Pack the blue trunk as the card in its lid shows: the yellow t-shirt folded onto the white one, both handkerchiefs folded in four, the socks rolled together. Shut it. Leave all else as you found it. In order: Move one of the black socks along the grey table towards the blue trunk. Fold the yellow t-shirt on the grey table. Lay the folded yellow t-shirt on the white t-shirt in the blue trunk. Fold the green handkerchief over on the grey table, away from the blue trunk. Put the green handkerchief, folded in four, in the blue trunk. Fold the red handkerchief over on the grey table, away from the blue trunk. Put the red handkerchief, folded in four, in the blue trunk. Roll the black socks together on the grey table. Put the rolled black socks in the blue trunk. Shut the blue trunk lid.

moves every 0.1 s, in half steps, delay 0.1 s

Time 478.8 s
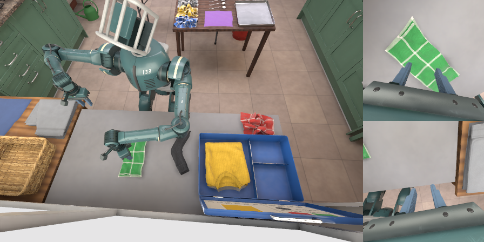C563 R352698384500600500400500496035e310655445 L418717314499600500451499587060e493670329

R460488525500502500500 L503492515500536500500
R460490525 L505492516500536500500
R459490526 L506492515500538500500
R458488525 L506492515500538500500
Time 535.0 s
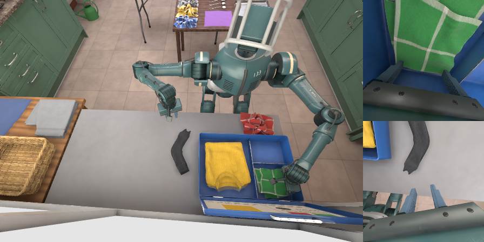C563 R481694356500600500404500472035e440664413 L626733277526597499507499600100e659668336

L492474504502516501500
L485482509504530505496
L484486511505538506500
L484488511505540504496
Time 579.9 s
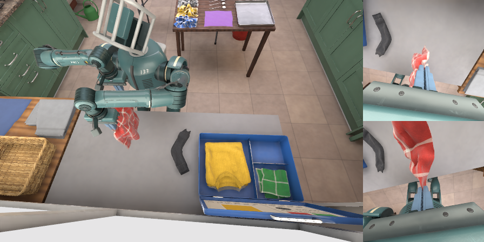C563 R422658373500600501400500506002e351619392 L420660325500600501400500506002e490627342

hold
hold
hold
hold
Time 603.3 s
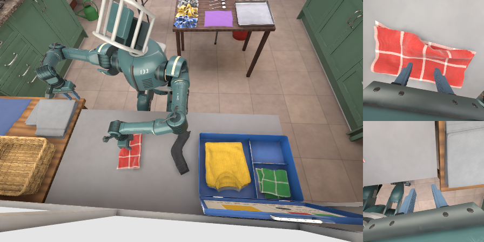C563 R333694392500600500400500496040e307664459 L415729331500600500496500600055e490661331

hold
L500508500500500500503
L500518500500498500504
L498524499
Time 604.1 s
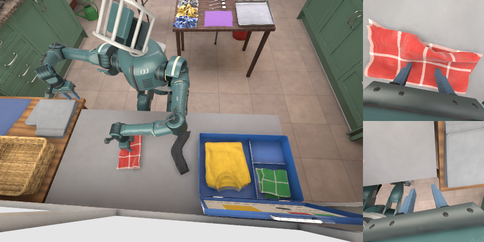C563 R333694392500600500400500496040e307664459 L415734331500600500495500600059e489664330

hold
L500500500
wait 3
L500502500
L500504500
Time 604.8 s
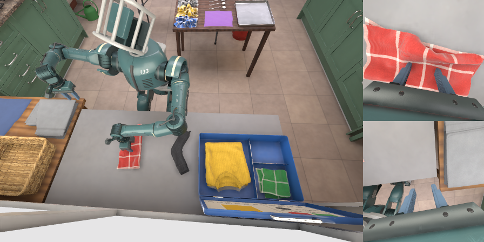C563 R333694392500600500400500496040e307664459 L415736331500600500495500600059e489665330

L500508500
L500508500
L500508500
L500508500
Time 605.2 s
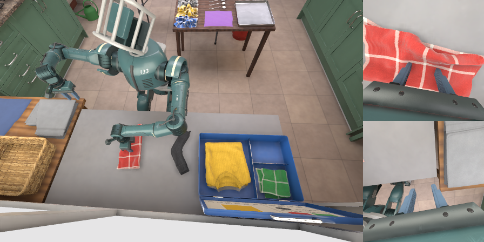C563 R333694392500600500400500496040e307664459 L415737331500600500495500600059e489665330

hold
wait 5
L500508500500500500495
hold
hold
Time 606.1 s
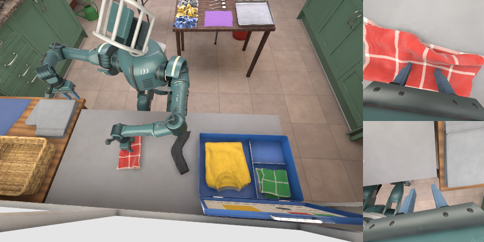C563 R333694392500600500400500496040e307664459 L414737331500600500494500600055e489665330

L503506500
L503506500501500498494
L502508501
hold
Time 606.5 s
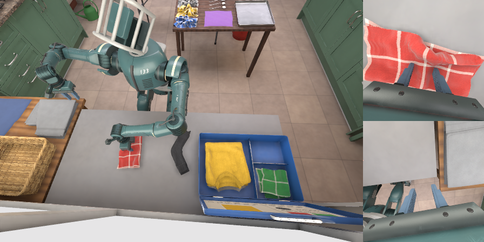C563 R333694392500600500400500496040e307664459 L415737330500600500495500600048e489665330

hold
L500508500502500501494
hold
hold
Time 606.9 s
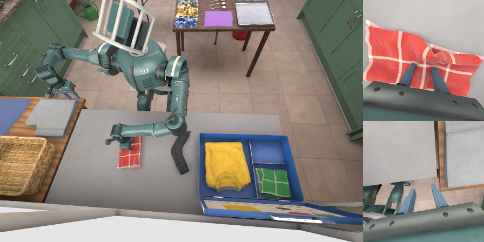C563 R333694392500600500400500496040e307664459 L414737330500600500494500600042e489665330

L502508501
L502506501501500498494
hold
L502508501
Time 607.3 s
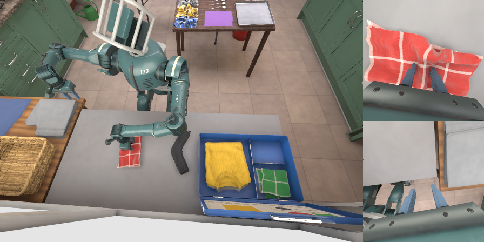C563 R333694392500600500400500496040e307664459 L415737331500600500494500600037e489665330

hold
L502508501500500500494
hold
hold
hold
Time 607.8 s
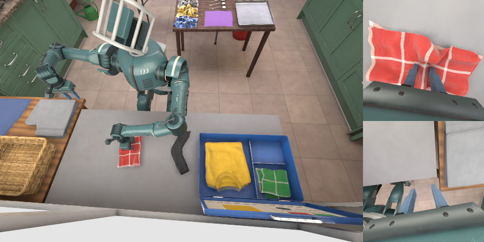C563 R333694392500600500400500496040e307664459 L414737331500600500494500600031e489665330

L502508501500500500494
hold
hold
hold
L501506498501500498494
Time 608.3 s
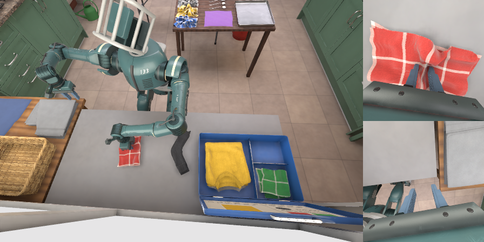C563 R333694392500600500400500496040e307664459 L414737331500600500494500600025e489665330

hold
L502508501
L502508501
L502508501500500500494
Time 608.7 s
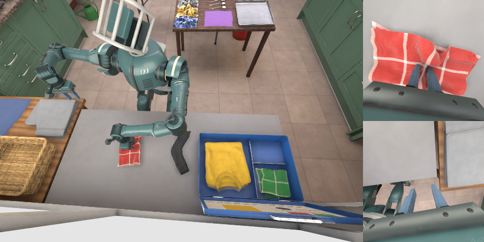C563 R333694392500600500400500496040e307664459 L415737331500600500494500600019e489665330

hold
L501508498
hold
L501508498500500500493
L503508500500500500493
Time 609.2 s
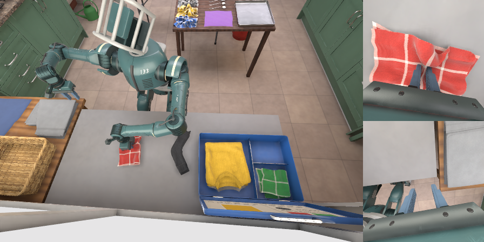C563 R333694392500600500400500496040e307664459 L414737331500600500494500600014e489665330

hold
L503506500501500498495
L502508501
hold
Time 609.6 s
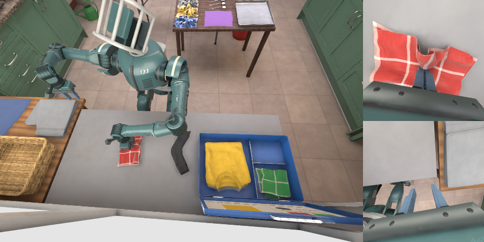C563 R333694392500600500400500496040e307664459 L415737331500600500494500600003e489665330

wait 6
L502496501
L502484501
L500474500
L500468500
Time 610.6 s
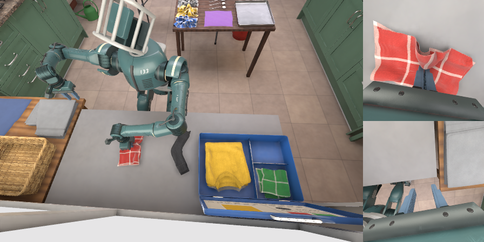C563 R333694392500600500400500496040e307664459 L415735331501600500494500600003e489665330

L498456499
L498444499502500501500
L498438499
L500438500
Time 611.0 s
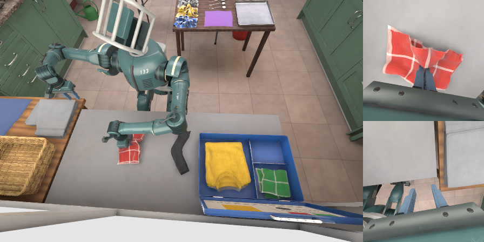C563 R333694392500600500400500496040e307664459 L414725330500600501494499600003e490659331

L500438500
L498438499
L498440499
L498438499
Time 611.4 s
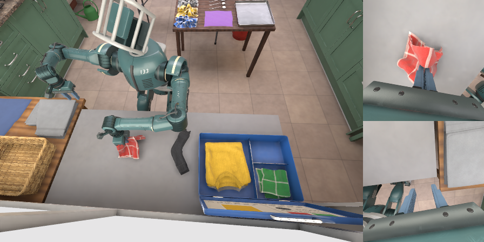C563 R333694392500600500400500496040e307664459 L414713330500600501494499600003e490654331

L500438500
L500442497499504502500
L495458491499514502500
L489476484499526502500
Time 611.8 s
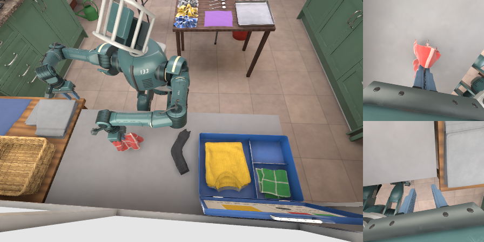C563 R333694392500600500400500496040e307664459 L414701330500600501495499600003e490649333

L486486482497534500500
L488486480497536500500
L486486482499536502500
L486486482499536502500
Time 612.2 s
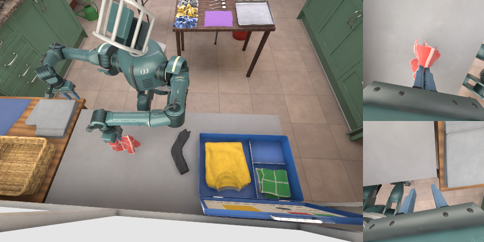C563 R333694392500600500400500496040e307664459 L412696326499600500520500598003e487648333

L488486480499536502500
L488486480498536503500
L486486482498536503500
L486486482497536500500
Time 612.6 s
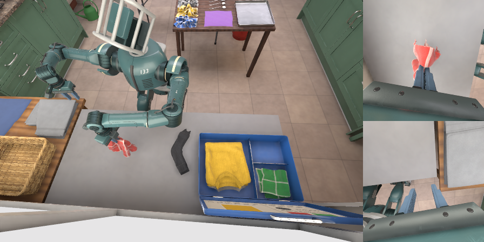C563 R333694392500600500400500496040e307664459 L409693322498600500542501591003e485648333

L486486482497536500500
L486486482499536502500
L489486481499534502500
L489486481499534502500
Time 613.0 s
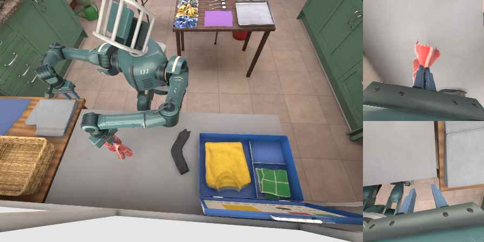C563 R333694392500600500400500496040e307664459 L406690319497600499564503577003e482648334

L486484482496536502500
L486484482496536502500
L486486482499536502500
L488486480499536502500
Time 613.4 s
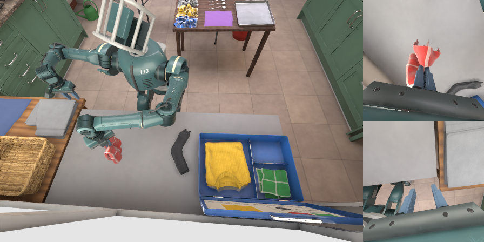C563 R333694392500600500400500496040e307664459 L403687314495600499583504556003e477647334

L488486480499536502500
L486484482497536500500
L486484482497534500500
L486484482498534503500
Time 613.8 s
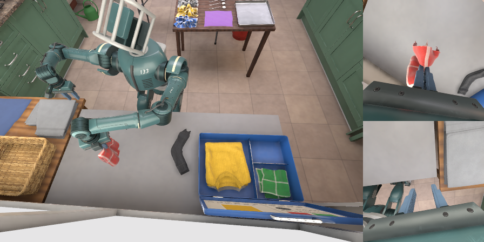C563 R333694392500600500400500496040e307664459 L401685311494600500593505536003e474647335

L488486480498536503500
L488486480497536500500
L486484482497536500500
L488484483499536502500
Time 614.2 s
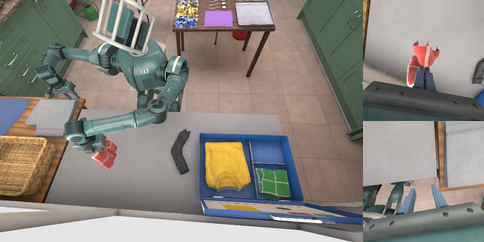C563 R333694392500600500400500496040e307664459 L399682307493600501599507511003e469646337

L488486483499536502500
L488486480497536500500
L485484481496536502500
L486484482496532502500
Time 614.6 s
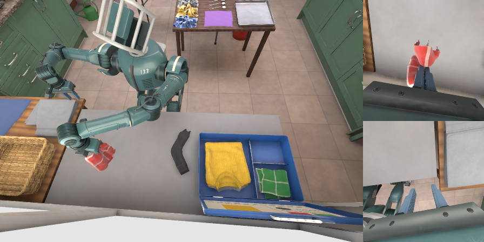C563 R333694392500600500400500496040e307664459 L396678303493600502598508482003e459644342

L493490489499520502500
L498498496500508500500
hold
hold
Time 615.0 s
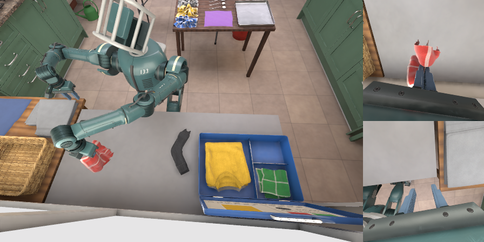C563 R333694392500600500400500496040e307664459 L394677301492600503595508470003e456643344

L500500500
hold
hold
hold
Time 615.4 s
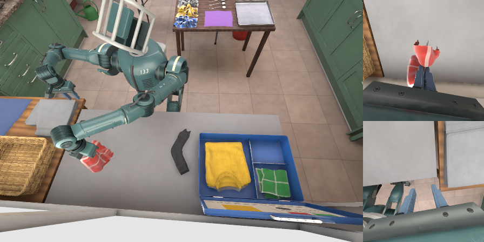C563 R333694392500600500400500496040e307664459 L394677301492600503595508470003e456643344

hold
hold
hold
hold
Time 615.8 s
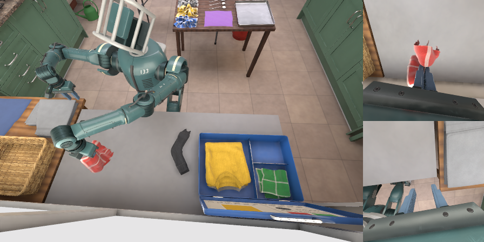C563 R333694392500600500400500496040e307664459 L394677301492600503595508470003e456643344

hold
hold
hold
B500502500
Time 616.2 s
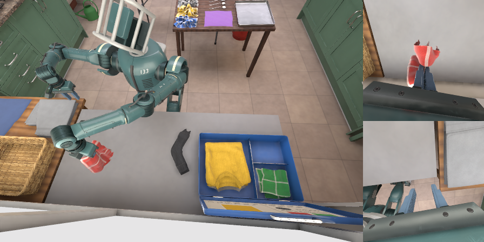C563 R333694392500600500400500496040e307664459 L394677301492600503595508470003e456643344

B499504501
B499507502
B499509503
B499512503
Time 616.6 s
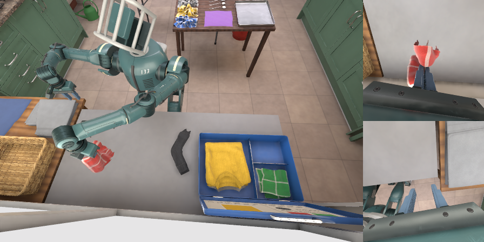C563 R335694392500600500400500496040e310664457 L397677300492600503595508470003e459643343

B499515504
B498518504
B498520505
B497522506
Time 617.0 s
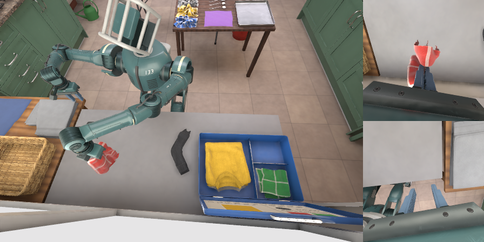C563 R341694389500600500400500495040e314664455 L403677299492600503595508471003e464643342

B497524507
R500500500 B497526507
B497529507
B497531508
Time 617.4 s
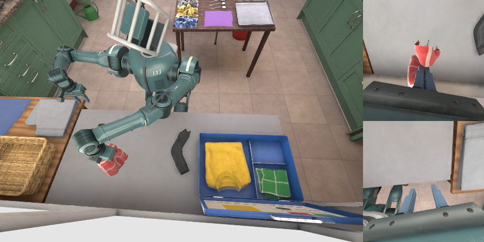C563 R351694386500600500400500493040e324664451 L416677296492600502596508473003e476643341

B497532509
B497534509
B496535509
B496537509
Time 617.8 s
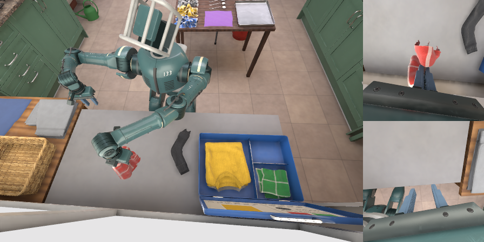C563 R366694381500600500400500490040e337664445 L432677293492600502597508476003e491643339

B496538510
B496539510
B495540511
B495541511
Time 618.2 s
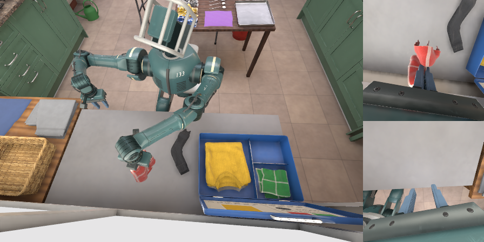C563 R383694375500600500401500488040e352664439 L452677289492600502597508478003e510643337

B495541511
B496541511
B496542511
B495542511
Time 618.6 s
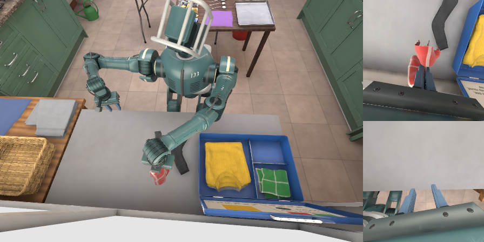C563 R402694370500600500401500484040e369664433 L474677287492600502598508481003e530643336

B495542511
B495541510
B496540510
B496540510
